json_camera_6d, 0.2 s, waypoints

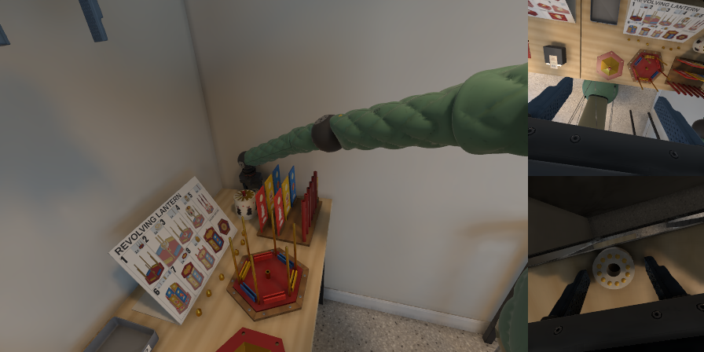R -53 82 1299, 15 76 63, 94 9 -33, 74. L -269 -184 311, 10 87 48, 39 -47 79, 110. Base. Camera 710, -9 -87 -48
{"right": {"position": [-0.053, 0.082, 1.299], "rotation": [0.314, -0.638, 0.703, 0.938, 0.094, -0.333], "gripper": 0.074}, "left": {"position": [-0.269, -0.184, 0.311], "rotation": [-0.915, -0.112, 0.387, 0.391, -0.475, 0.788], "gripper": 0.110}, "base": [0.000, 0.000, 0.000]}

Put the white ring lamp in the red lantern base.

{"right": {"position": [-0.053, 0.082, 1.299], "rotation": [0.314, -0.638, 0.703, 0.938, 0.094, -0.334], "gripper": 0.046}, "left": {"position": [-0.269, -0.184, 0.311], "rotation": [-0.915, -0.111, 0.387, 0.391, -0.474, 0.789], "gripper": 0.110}, "base": [0.000, 0.000, 0.000]}
